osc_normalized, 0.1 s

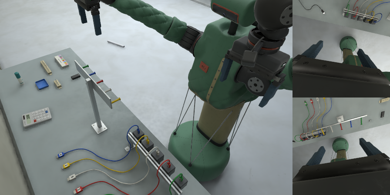R 709 -189 570, 0 0 -100, 0 -100 0, 110. L 535 346 552, 0 0 -100, 0 -100 0, 110. Base. Camera 974 514 901, -43 -58 -70, -81 59 1

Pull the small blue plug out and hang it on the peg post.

[0.002, 0.004, -0.001, 0.000, 0.000, 0.000, -1.00, 0.002, 0.004, -0.002, 0.000, 0.000, 0.000, -1.00, -0.156, 0.007, 0.002]
